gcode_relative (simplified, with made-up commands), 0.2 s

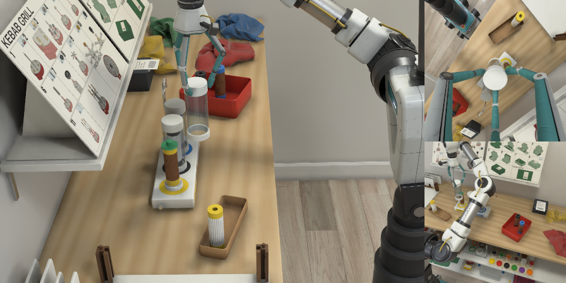R 557 -21 325, 2 0 -100, 98 21 1, 52, tips 0 -33 199, 28 16 199, -27 16 199. Base. Camera 401 1331 1042, 8 -84 -54, -100 -6 -5

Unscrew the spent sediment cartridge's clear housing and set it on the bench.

G91 G1 X-14.6 Y-4.9 Z-40.6 A0.0 B0.0 C-2.2 S36.9
